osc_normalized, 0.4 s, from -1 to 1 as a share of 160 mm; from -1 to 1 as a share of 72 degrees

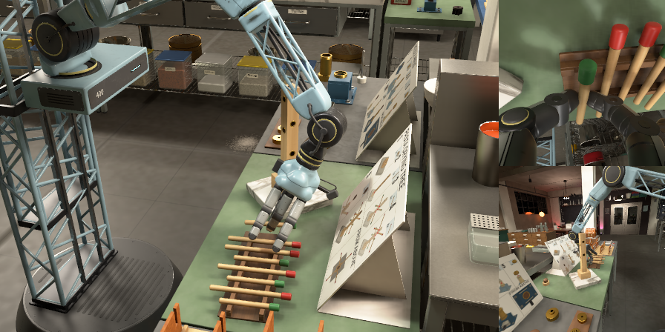R 714 -198 58, -40 -22 -89, 10 -98 19, 5, tips 0 -14 175, 30 116 163, 0 14 178, -30 110 169. Camera 1030 -1270 872, -29 81 -50, 95 32 -2

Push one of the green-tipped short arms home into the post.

[0.075, 0.179, 0.176, 0.063, -0.316, -0.124, 1.00, 0.000, 0.005, -0.001, 0.000, -0.061, 0.039, 0.000, -0.007, -0.007, 0.000, -0.017, 0.012]
